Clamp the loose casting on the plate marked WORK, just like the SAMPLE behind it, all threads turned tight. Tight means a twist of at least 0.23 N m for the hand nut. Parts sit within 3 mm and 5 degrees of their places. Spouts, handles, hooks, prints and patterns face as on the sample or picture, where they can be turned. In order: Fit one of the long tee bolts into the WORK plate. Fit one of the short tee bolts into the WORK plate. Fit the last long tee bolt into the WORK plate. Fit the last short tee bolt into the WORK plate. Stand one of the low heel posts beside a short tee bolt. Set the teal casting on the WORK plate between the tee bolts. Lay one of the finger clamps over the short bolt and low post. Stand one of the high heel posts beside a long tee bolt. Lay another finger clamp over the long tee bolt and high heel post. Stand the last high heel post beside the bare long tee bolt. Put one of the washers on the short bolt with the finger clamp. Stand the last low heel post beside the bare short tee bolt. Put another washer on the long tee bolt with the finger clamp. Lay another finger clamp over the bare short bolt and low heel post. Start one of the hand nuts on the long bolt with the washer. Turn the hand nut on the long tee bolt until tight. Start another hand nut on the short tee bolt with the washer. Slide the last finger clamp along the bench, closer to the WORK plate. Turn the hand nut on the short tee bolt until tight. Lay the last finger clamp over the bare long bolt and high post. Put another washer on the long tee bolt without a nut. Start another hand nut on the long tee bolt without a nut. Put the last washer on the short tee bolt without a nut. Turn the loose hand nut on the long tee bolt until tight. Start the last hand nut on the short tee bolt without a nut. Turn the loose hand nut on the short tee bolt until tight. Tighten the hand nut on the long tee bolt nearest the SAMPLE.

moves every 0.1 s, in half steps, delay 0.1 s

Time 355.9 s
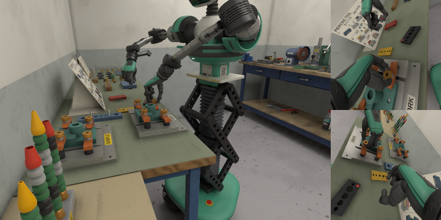C520 R456560545501600499486499401019t516523607i517571608m506544574r490540566l478539559e488493645 L490571498501600499581499441022t516472624i524434625m506434625r490458556l478458551e557476432

L499500498500540500500e493498504
L497500499498546501500e511550484
L500500500500550500500e516580480
L503500501501552497500e515590486
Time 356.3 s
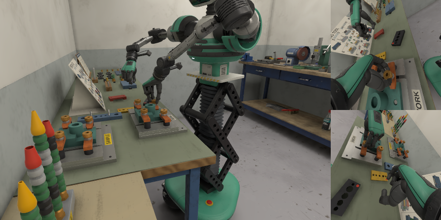C520 R456561545501600499486499401019t516523607i517571608m506544574r490540566l478539559e488493645 L489571499500600499558499418022t515472624i524434625m506434625r490458556l478458551e558484430

L499496498500556500500
L500502500500574500500
L501500502499596498500
L498498501500606500500
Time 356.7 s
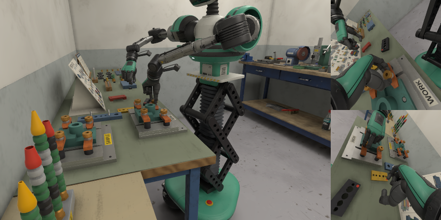C520 R456560545501600499486499401019t516523607i517571608m506544574r490540566l478539559e488492645 L490571498501600499512499401022t515472624i524434625m506434625r490458556l478458551e554497433

L498498501500608500500
L500500500499608498500e425506565
L500500500499608498500
L500498500497608499500e437494572
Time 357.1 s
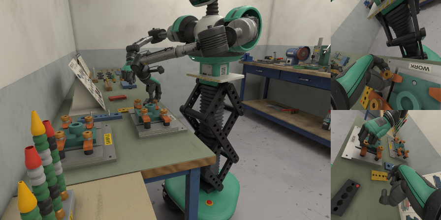C520 R456560545501600499486499401019t516523607i517571608m506544574r490540566l478539559e488493645 L489571499501600501436501423022t515472624i524434625m506434625r490458556l478458551e538500446

L500498500497604499500e447484570
L499498498497584499500e459478558
L499498498498562501500t500492498i499504499m500504498
L501500497497538502500t500497500i500502500m500501500
